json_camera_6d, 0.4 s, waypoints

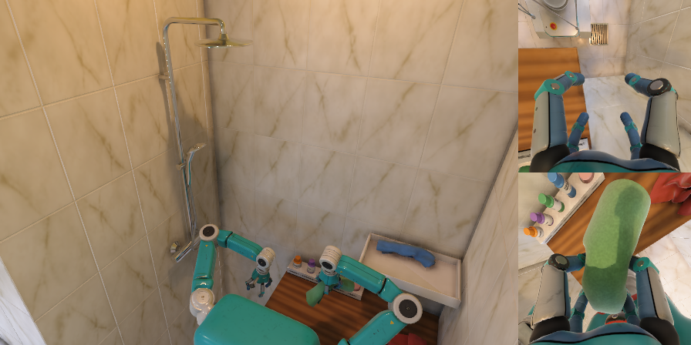R 291 468 1348, 12 71 70, -38 68 -63, 44, tips 0 -32 123, 25 0 123, 0 26 123, -25 0 123. L -6 549 1555, -17 80 57, -95 2 -31, 77, tips 0 45 123, 45 0 123, 0 -45 123, -45 0 123. Base. Camera 1357, 0 -87 -49
{"right": {"position": [0.291, 0.468, 1.348], "rotation": [0.919, 0.186, -0.349, -0.376, 0.681, -0.629], "gripper": 0.044, "thumb": [0.000, -0.032, 0.123], "index": [0.025, 0.000, 0.123], "middle": [0.000, 0.026, 0.123], "ring": [-0.025, 0.000, 0.123]}, "left": {"position": [-0.006, 0.549, 1.555], "rotation": [0.262, 0.593, -0.761, -0.950, 0.019, -0.313], "gripper": 0.077, "thumb": [0.000, 0.045, 0.123], "index": [0.045, 0.000, 0.123], "middle": [0.000, -0.045, 0.123], "ring": [-0.045, 0.000, 0.123]}, "base": [0.000, 0.000, 0.000]}

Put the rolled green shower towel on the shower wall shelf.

{"right": {"position": [0.329, 0.435, 1.303], "rotation": [0.833, 0.320, -0.451, -0.530, 0.694, -0.488], "gripper": 0.044, "thumb": [0.000, -0.032, 0.123], "index": [0.025, 0.000, 0.123], "middle": [0.000, 0.026, 0.122], "ring": [-0.025, 0.000, 0.122]}, "left": {"position": [-0.006, 0.549, 1.555], "rotation": [0.262, 0.594, -0.761, -0.950, 0.019, -0.312], "gripper": 0.077, "thumb": [0.000, 0.045, 0.123], "index": [0.045, 0.000, 0.123], "middle": [0.000, -0.045, 0.123], "ring": [-0.045, 0.000, 0.123]}, "base": [0.000, 0.000, 0.000]}
